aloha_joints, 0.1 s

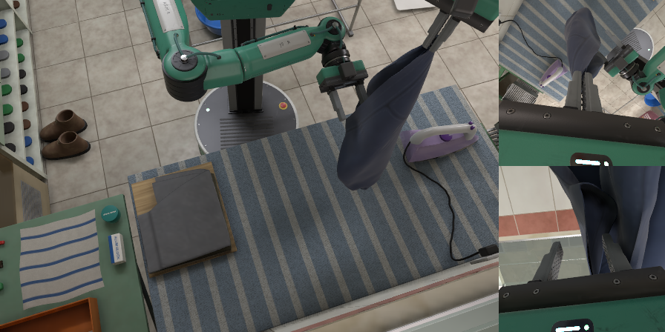R joints 90 -12 -95 100 12 -97 92, 541 247 1255, 95 22 -23, -24 97 -8, 56. L joints -27 147 47 74 137 -102 162, 574 304 1538, 4 -3 -100, -70 -71 -1, 3. Torso joints 781. Base. Camera 987 -28 2037, -38 2 -93, 6 100 -1
[-0.469, 2.564, 0.823, 1.291, 2.394, -1.775, 2.834, 0.03, 1.564, -0.202, -1.662, 1.750, 0.217, -1.700, 1.611, 0.51, 0.781, 0.000, 0.000, 0.000]

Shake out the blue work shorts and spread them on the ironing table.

[-0.469, 2.565, 0.823, 1.289, 2.394, -1.777, 2.834, 0.03, 1.564, -0.202, -1.662, 1.750, 0.217, -1.701, 1.611, 0.51, 0.781, 0.000, 0.000, 0.000]
